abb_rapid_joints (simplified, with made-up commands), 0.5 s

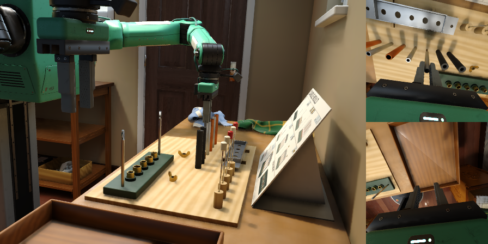R joints 114 80 -101 109 -82 100 -147, 485 -476 294, 0 0 -100, -6 -100 0, 34. L joints 97 37 -105 105 -87 78 -112, 562 147 153, 0 0 -100, 1 -100 0, 12. Torso joints 644. Base. Camera 778 -922 387, -26 94 -22, 96 28 4
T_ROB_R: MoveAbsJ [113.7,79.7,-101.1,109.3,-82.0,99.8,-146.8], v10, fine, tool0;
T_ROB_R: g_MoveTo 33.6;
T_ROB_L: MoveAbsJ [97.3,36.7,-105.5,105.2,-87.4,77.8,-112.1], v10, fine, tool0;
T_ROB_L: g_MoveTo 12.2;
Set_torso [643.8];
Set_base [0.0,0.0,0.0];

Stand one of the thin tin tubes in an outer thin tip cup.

T_ROB_L: MoveAbsJ [101.1,29.3,-102.4,112.5,-83.7,80.1,-98.0], v300, fine, tool0;
T_ROB_L: g_MoveTo 0.0;
